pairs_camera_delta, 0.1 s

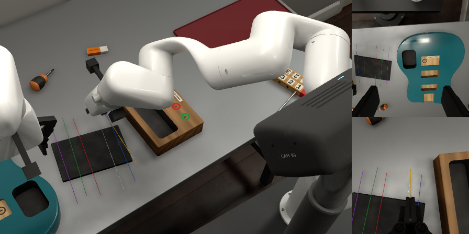R -186 -24 1333, -29 21 93, 86 -38 35, 0. L -304 78 1010, -7 60 80, -84 40 -37, 89. Camera 1164, 7 -60 -80

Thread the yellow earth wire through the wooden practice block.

R: position x=+50 y=-12 z=+1 rotation rx=-1.7 ry=-8.7 rz=-15.7 | L: position x=-1 y=+0 z=+0 rotation rx=+0.0 ry=+0.0 rz=-0.1
